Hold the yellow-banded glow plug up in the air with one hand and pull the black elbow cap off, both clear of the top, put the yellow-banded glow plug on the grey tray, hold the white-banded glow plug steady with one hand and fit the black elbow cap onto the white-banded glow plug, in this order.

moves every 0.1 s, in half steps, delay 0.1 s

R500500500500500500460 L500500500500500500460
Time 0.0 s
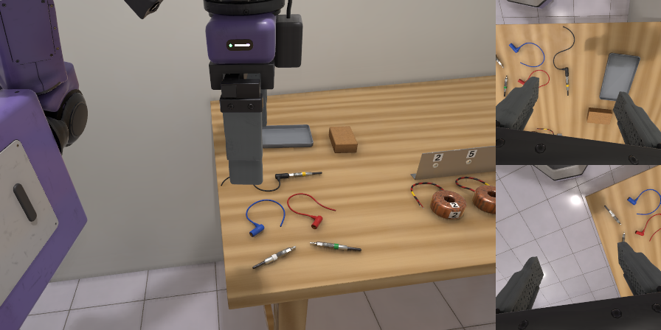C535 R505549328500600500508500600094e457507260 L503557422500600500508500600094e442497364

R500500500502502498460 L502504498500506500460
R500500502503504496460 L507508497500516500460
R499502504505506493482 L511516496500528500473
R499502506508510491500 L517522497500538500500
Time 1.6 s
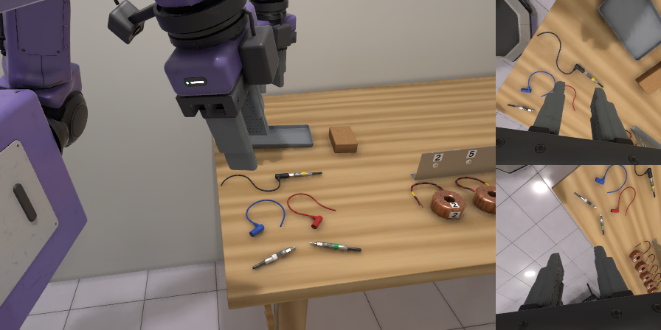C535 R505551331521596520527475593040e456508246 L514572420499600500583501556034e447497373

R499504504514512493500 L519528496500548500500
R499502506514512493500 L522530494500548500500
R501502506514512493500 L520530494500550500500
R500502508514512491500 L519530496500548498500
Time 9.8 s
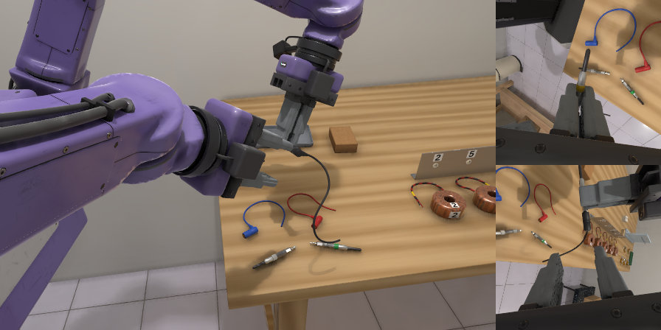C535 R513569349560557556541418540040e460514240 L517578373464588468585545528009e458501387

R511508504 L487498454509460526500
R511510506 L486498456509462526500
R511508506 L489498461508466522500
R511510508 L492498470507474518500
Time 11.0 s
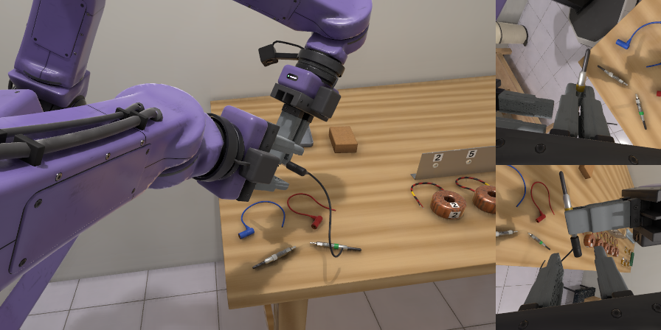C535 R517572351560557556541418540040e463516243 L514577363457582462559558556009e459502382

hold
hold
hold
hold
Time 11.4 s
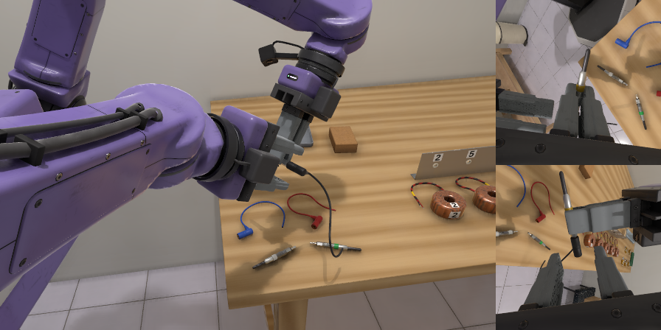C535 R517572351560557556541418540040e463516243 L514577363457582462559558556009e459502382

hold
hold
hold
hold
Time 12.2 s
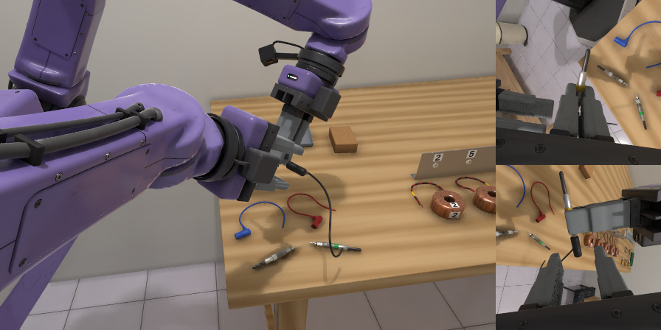C535 R517572351560557556541418540040e463516243 L514577363457582462559558556009e459502382

hold
hold
hold
hold
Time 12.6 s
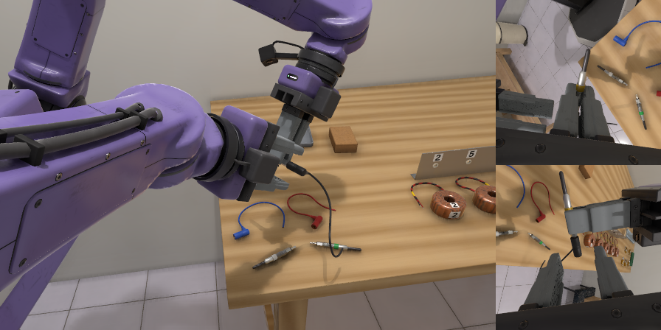C535 R517572351560557556541418540040e463516243 L514577363457582462559558556009e459502382

hold
hold
hold
hold
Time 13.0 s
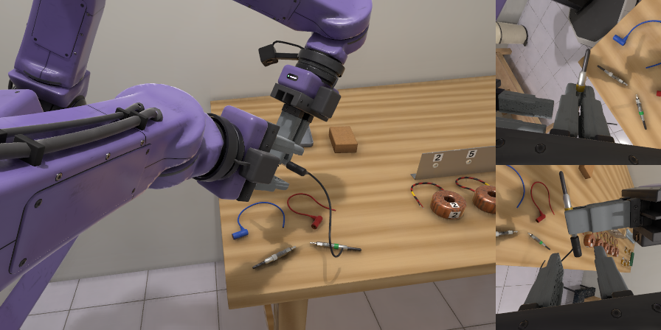C535 R517572351560557556541418540040e463516243 L514577363457582462559558556009e459502382

hold
hold
hold
hold
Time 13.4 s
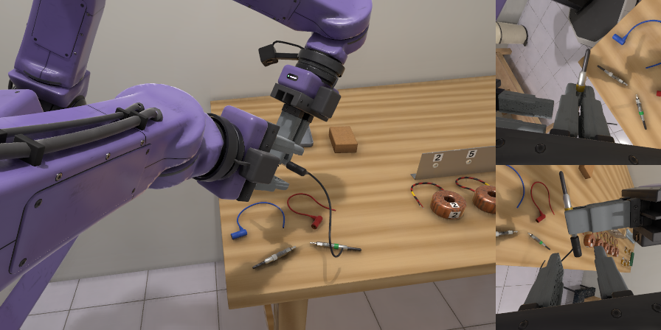C535 R517572351560557556541418540040e463516243 L514577363457582462559558556009e459502382

hold
hold
hold
hold
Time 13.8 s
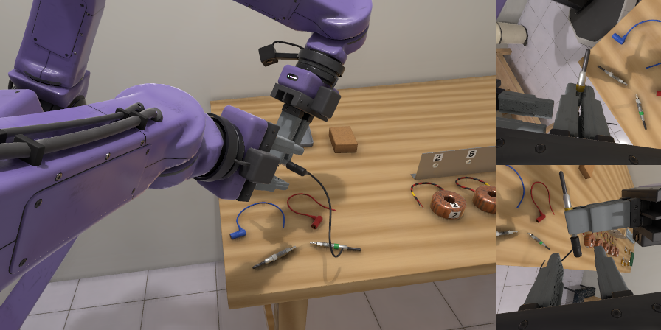C535 R517572351560557556541418540040e463516243 L514577363457582462559558556009e459502382

hold
hold
hold
hold
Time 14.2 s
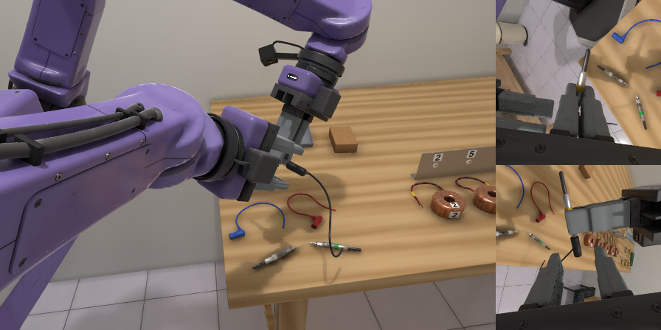C535 R517572351560557556541418540040e463516243 L514577363457582462559558556009e459502382

hold
hold
hold
hold
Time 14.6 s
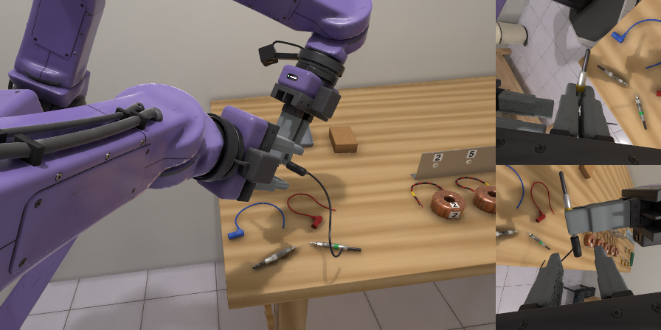C535 R517572351560557556541418540040e463516243 L514577363457582462559558556009e459502382

hold
hold
hold
hold
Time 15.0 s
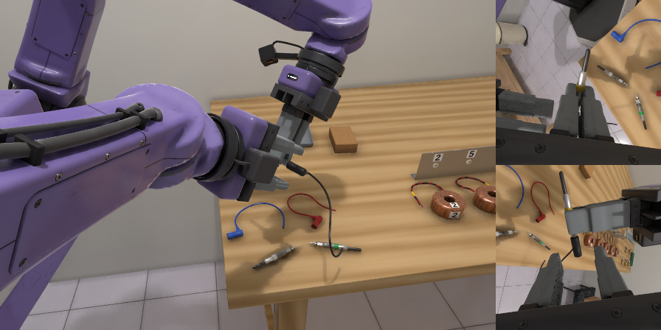C535 R517572351560557556541418540040e463516243 L514577363457582462559558556009e459502382

hold
hold
hold
hold
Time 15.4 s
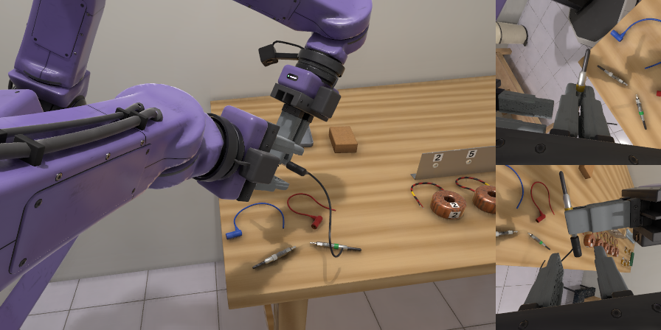C535 R517572351560557556541418540040e463516243 L514577363457582462559558556009e459502382

hold
hold
hold
hold
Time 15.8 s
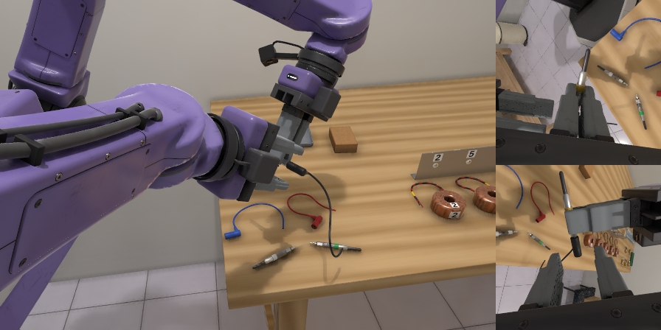C535 R517572351560557556541418540040e463516243 L514577363457582462559558556009e459502382

hold
hold
hold
hold
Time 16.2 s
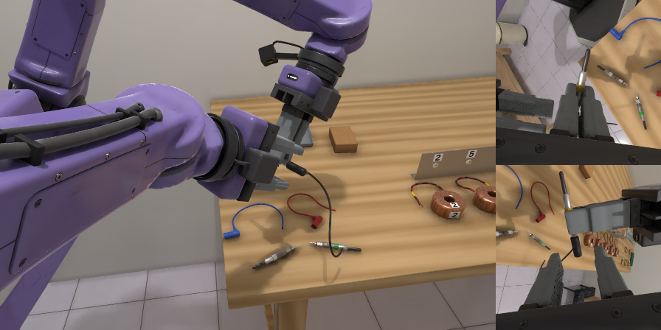C535 R517572351560557556541418540040e463516243 L514577363457582462559558556009e459502382

hold
hold
hold
hold
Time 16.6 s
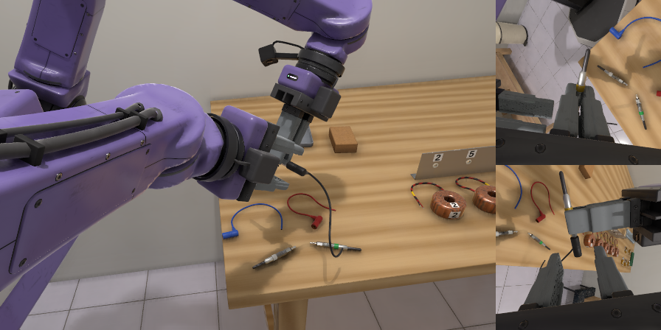C535 R517572351560557556541418540040e463516243 L514577363457582462559558556009e459502382

hold
hold
hold
hold
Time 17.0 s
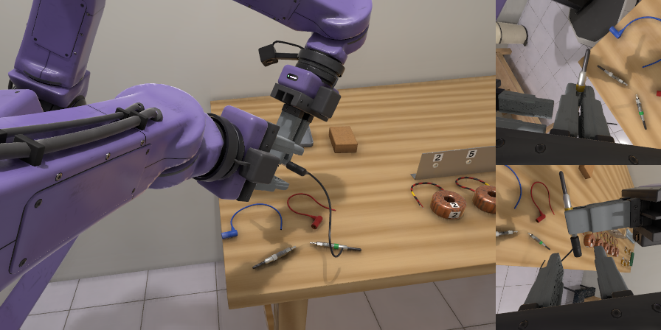C535 R517572351560557556541418540040e463516243 L514577363457582462559558556009e459502382

hold
hold
hold
hold
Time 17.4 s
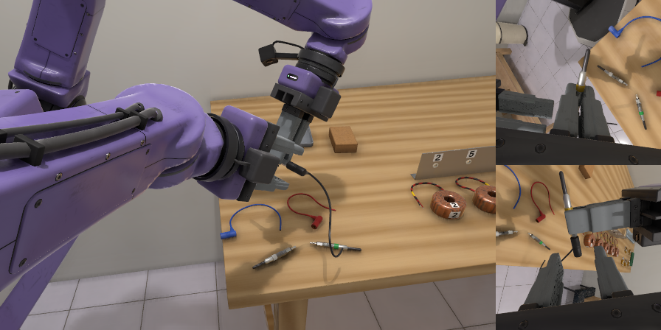C535 R517572351560557556541418540040e463516243 L514577363457582462559558556009e459502382

hold
hold
hold
hold
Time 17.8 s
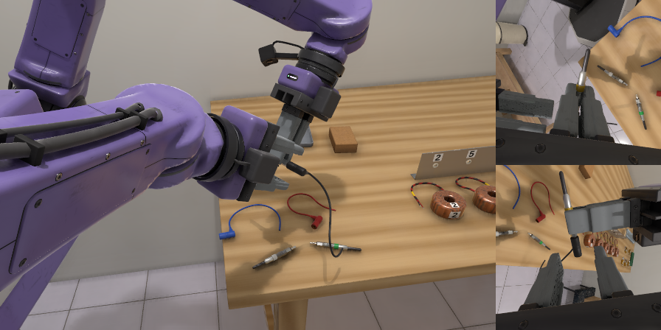C535 R517572351560557556541418540040e463516243 L514577363457582462559558556009e459502382

hold
R507506505
R514514511
R524524521
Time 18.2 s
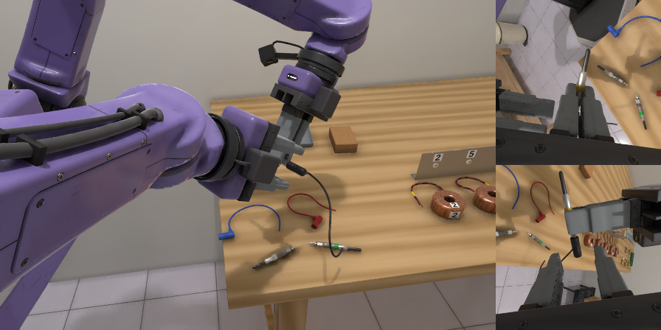C535 R518572352560557556541418540040e463516243 L514577363457582462559558556009e459502382

R529530526
R526528524
R519522516
R511510508
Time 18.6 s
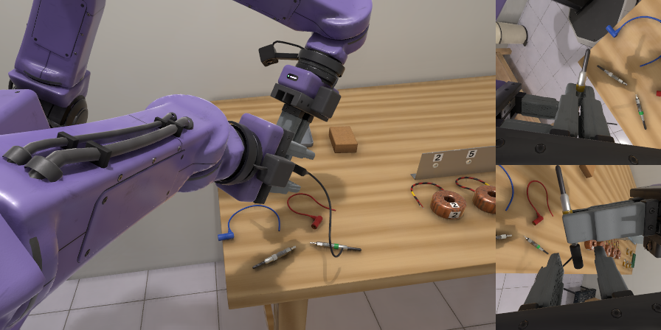C535 R522577356559557556542418540040e467518248 L514577363457582462559558556009e459502382

hold
hold
R500500500500500500484
hold
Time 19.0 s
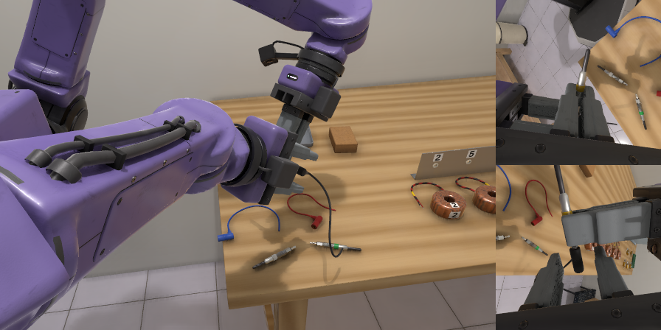C535 R523578357560557556541418540040e468519249 L514577363457582462559558556009e459502382

hold
hold
hold
hold
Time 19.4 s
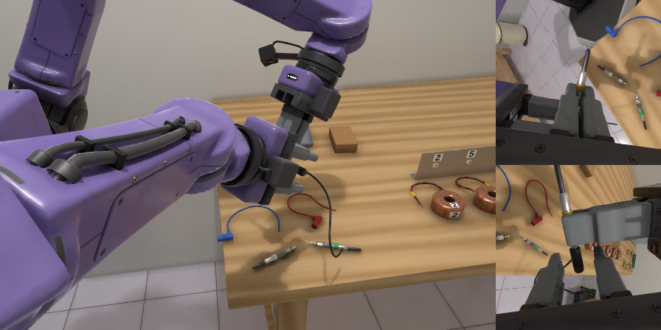C535 R523578357560557556541418540025e468519249 L514577363457582462559558556009e459502382

R500500500500500500476
hold
hold
hold
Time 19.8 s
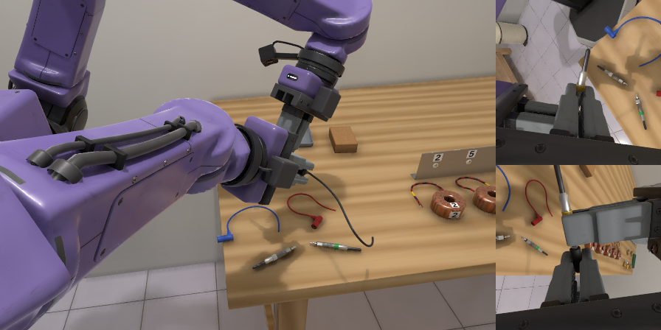C535 R523578357560557556541418540011e468519249 L514577363457582462559558556009e459502382

hold
hold
hold
hold
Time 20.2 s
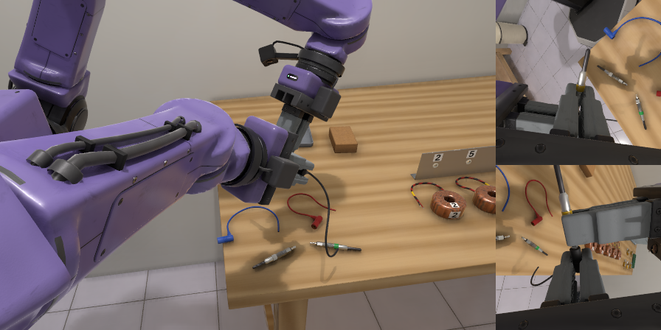C535 R523578357560557556541418540011e468519249 L514577363457582462559558556009e459502382

R503500495 L500498500502500500500
R508500489500502500500
R513500486498502502500 L500500500506502499500
R516500483495504503500 L498500502
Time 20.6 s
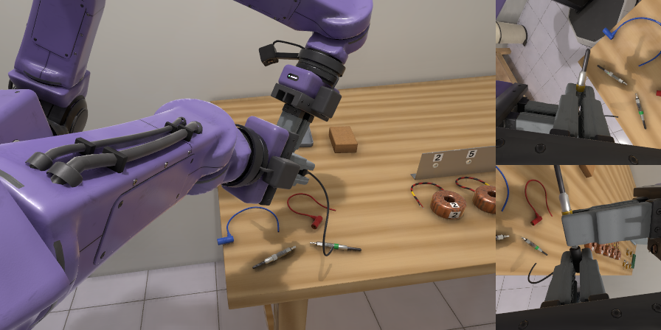C535 R524578356559557557541418540011e468520249 L514577362457582462559557557009e459502381

R516500483498504498500e494492499 L495500505501504504500
R515500485506506491500e497498493 L493500507494504511500
R515500489514504482500 L492500509488504518500
R515500489518504479500 L495500507483502523500
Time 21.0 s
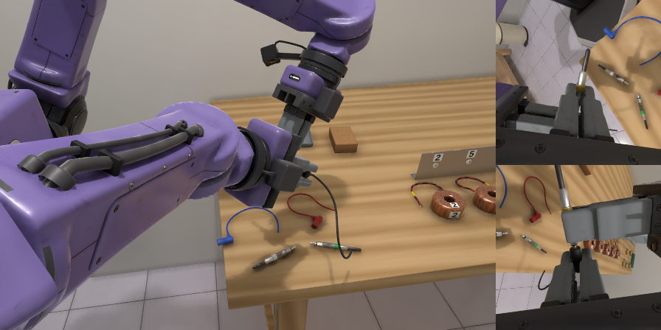C535 R525578355561555557540417538011e467519248 L514577362455581462559559555009e460502381

R507498497521500478500 L500500502479500524500
R505496497523500476500 L500500498477500524500
R502496498521500478500 L498500500479500522500
R502496498518500481500 L498498500482500519500e527526528
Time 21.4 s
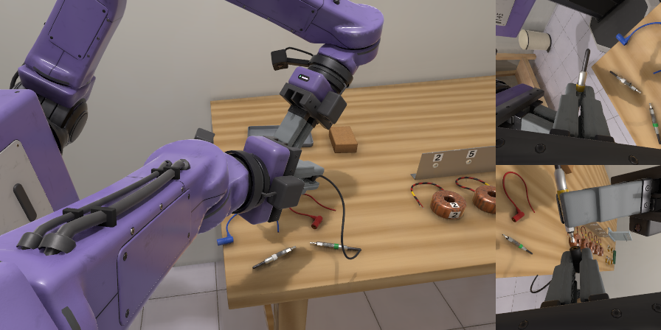C535 R527577353568540562529408528011e471525243 L514577363444569454550573547009e466507389

R503496495515500485500 L500498500485498515500
R505498495513498488500 L500498498488498510500
R503500495 L500500498
hold
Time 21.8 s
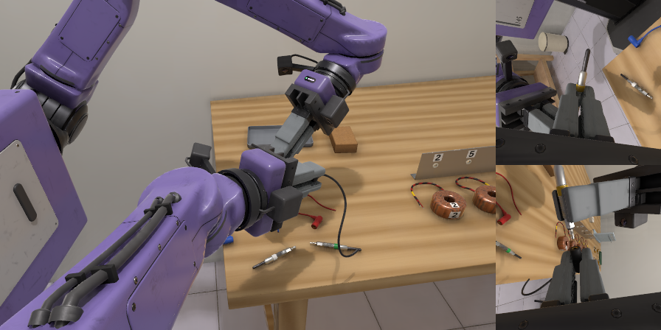C535 R527577353570529565521404520011e474533239 L514577363439560448543580541009e470510393

hold
hold
hold
hold
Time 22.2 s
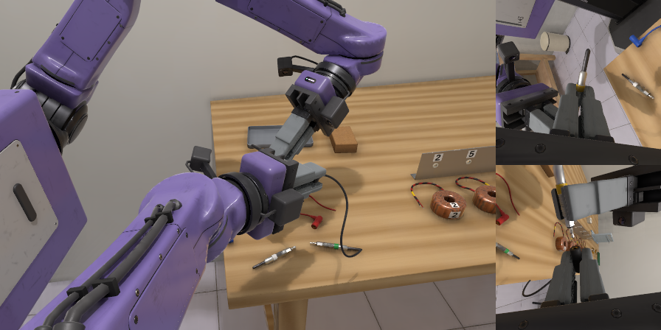C535 R527577353570527566520404519011e474535238 L514577363439559447543581540009e470511394

hold
hold
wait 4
R496494487497500504500 L497506526507498497500
R489490471493500507500 L497514555514496493500
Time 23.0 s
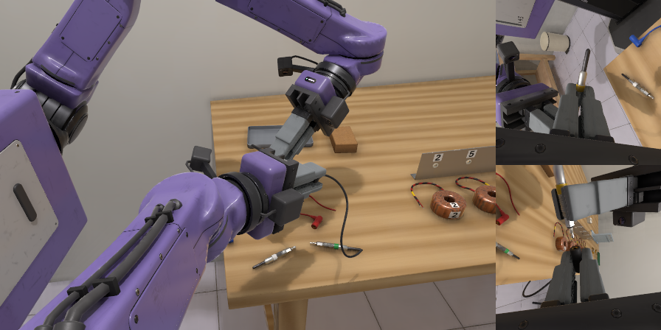C535 R527577353570527566520404519011e474535238 L514577363439559447543581541009e470511394

R475482452490500510500 L500524594523494486500
R460476443487500514500 L503532619530492482500e482484496
R449474439487500516500 L510538635533490478500e485486495
R445472438485500515500 L513542639535488476500e491490494
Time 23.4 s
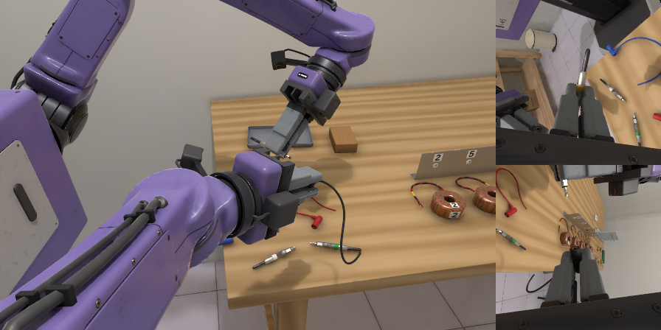C535 R524575346569534564525406523011e469529233 L514581376444568452546573550009e468509395

R443472438484500517500 L515546640533488476500e496496501
R443472440484500517500 L517548640533488476500e499500504
R442472442484500517500 L519550640534488474500e503504507
R442472443485498515500 L519550638534488474500e506508509
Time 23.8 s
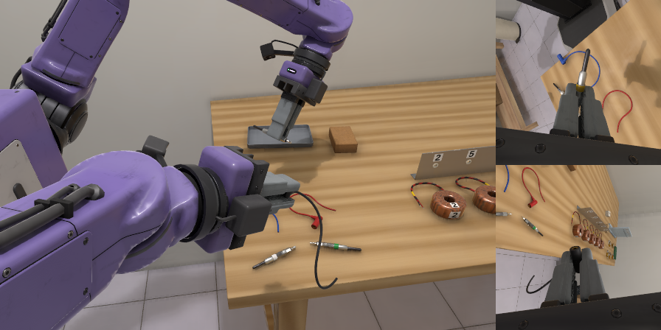C535 R515570335565545561533411531011e455518226 L516588399458582463550556566009e467508395

R451476451487498514500 L519552638534488474500e508510512
R461482462489500512500 L520554637532486474500e511514516
R476490479492500509500 L522558635532486474500e514518521
L524564635530484471500e516522524
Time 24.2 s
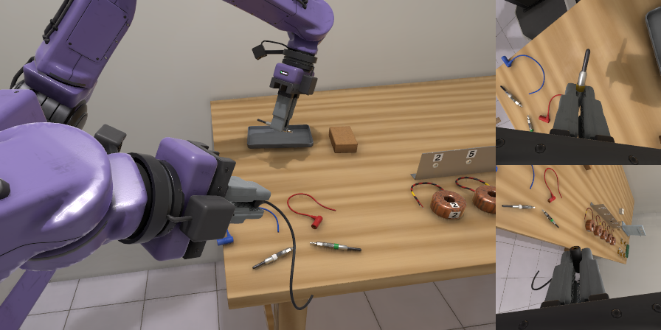C535 R506566327561555558540416538011e442512221 L519597423473593476551535578009e468510398

L523570631530484471500
L522574625528484471500
L520574606526488475500
L515572587521490478500
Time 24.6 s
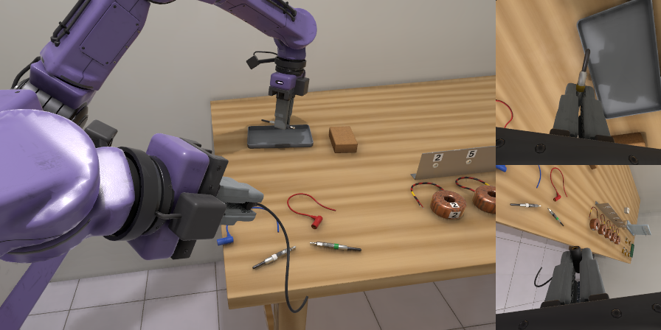C535 R504565326559557556542418540011e440511220 L523608445490599490547513587009e471514403

L511564557
L505554536507496493500
L503540517
L501526506502498498515
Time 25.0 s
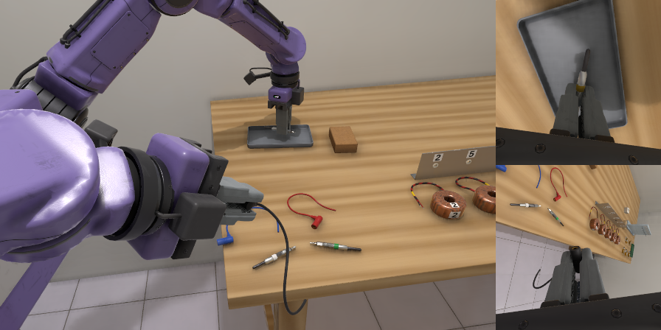C535 R504565326559557556542418540011e440511220 L525620457499600499544501590009e474520408

L500514500
hold
hold
hold
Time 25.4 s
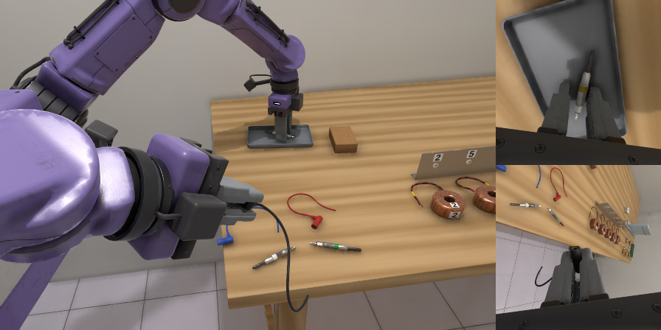C535 R504565326559557556542418539011e440511220 L525623458500600500543500590024e475522409

hold
hold
L500484498
L498468491500500500510
L489446473500496502500
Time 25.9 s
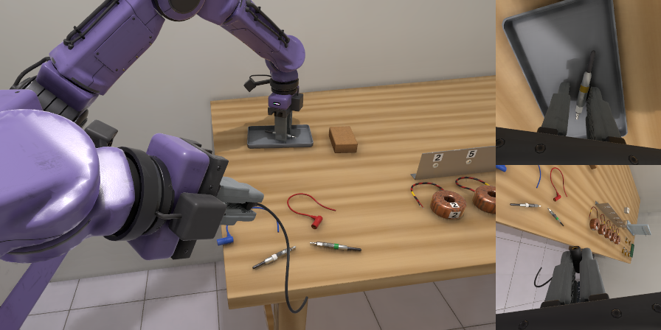C535 R504565326559557556542418540011e440511220 L525623458500600500543500590024e475521409

L478434449499490506500e480452449
L467432422498482510500e476446428
L458440402498478512500e473448413
L455456389497474514500
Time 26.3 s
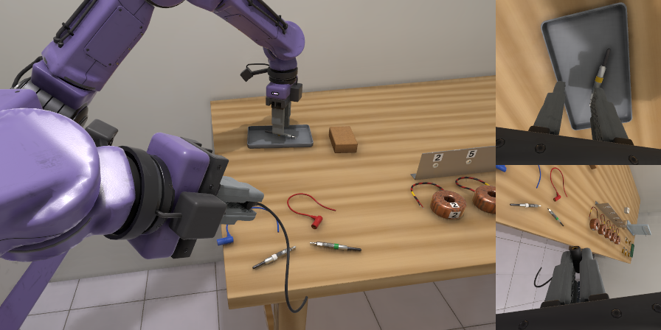C535 R504565326559557556542418540011e440511220 L522613451498600500539501592034e472514401

L452468382497474514500
L451478380497474514500
L449484378497474514500
L447490377499472514500e467480410
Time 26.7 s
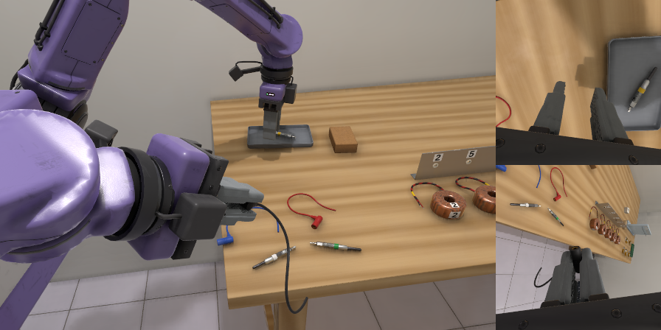C535 R504565326559557556542418540011e440511220 L515606431491600498525504597034e466507386

L447494375499472516500e467488410
L449500376499474516500e464492417
L449504376499474516500e456486446
L449508378499474514500e450478476
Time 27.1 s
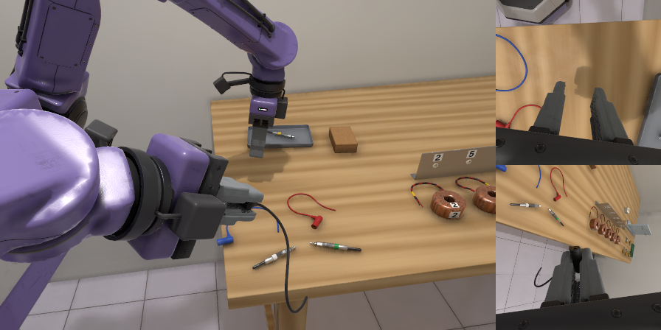C535 R504565326559557556542418540011e440511220 L507605413485599496510505599034e460504370

L449510378501474515500e449472500
L449514378501474515500e454474513
L451516378501474516500e466480516
L451524378501474516500e479488514
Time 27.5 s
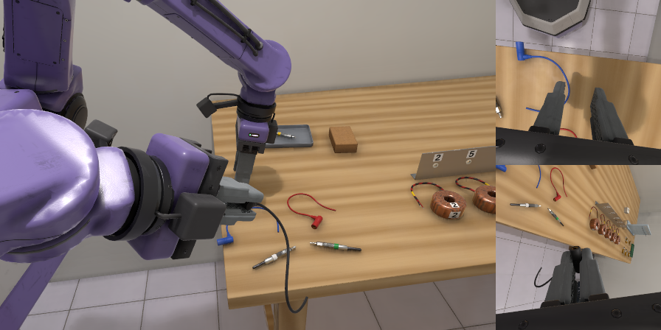C535 R504565326559557556542418540011e440511220 L497607390477597494493504600034e451500367

L452530384501476515500e493494507
L460536404502478513500e509502508
L471536431502482511500e520504512
L483526462500488508500e522506515
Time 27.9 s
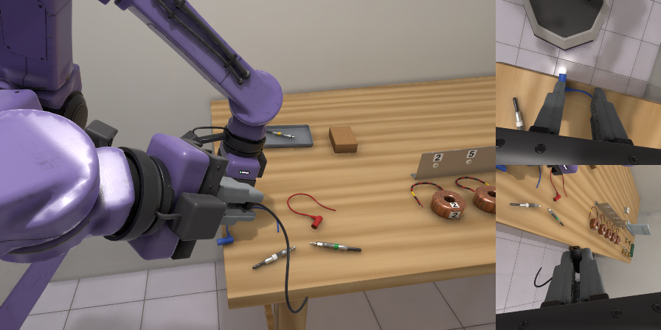C535 R504565326560557556542418539011e440511220 L490611370470595492479501598034e448498368

hold
L499504496
hold
hold
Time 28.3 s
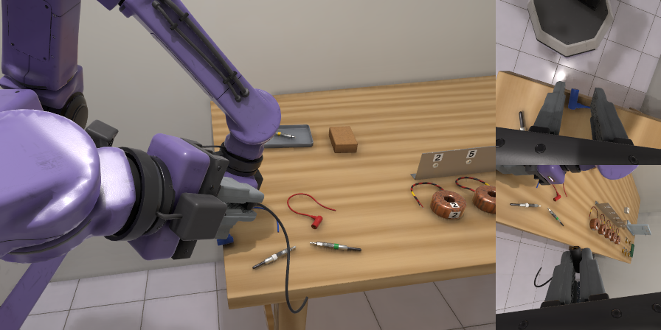C535 R504565326559557556542418540011e440511220 L488614366467594491473500596034e451499370

L500508498
L500516498
L501528496500502500500
L503534496500504500500
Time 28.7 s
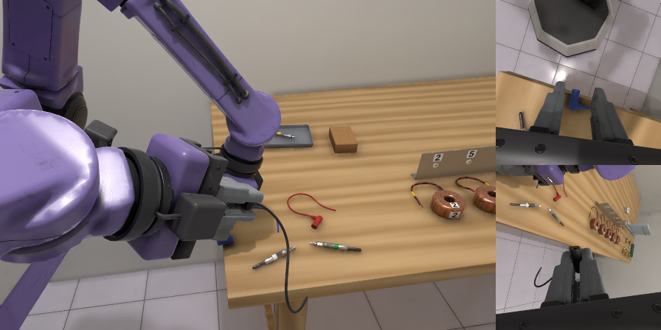C535 R504565326560557556542418539011e440511220 L488615365467594491473500596034e452499370

L501534496
L500528498500504500500
L500520500
L500514500
